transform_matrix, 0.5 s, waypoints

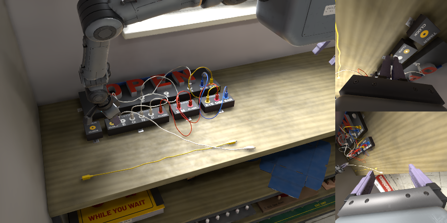R 210 -319 240, 13 51 -85, -18 -83 -53, 94. L 305 541 76, 27 -28 -92, 92 35 16, 11. Base. Camera -694 687 897, 74 -27 -62, -34 -94 0
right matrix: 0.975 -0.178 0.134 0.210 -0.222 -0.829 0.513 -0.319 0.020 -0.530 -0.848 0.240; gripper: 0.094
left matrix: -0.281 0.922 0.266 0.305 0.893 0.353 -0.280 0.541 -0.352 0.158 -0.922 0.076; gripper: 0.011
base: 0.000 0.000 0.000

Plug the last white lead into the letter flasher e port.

right matrix: 0.975 -0.178 0.134 0.210 -0.222 -0.829 0.513 -0.319 0.019 -0.530 -0.848 0.240
left matrix: -0.378 0.870 0.315 0.367 0.681 0.492 -0.542 0.516 -0.627 0.009 -0.779 0.055; gripper: 0.000
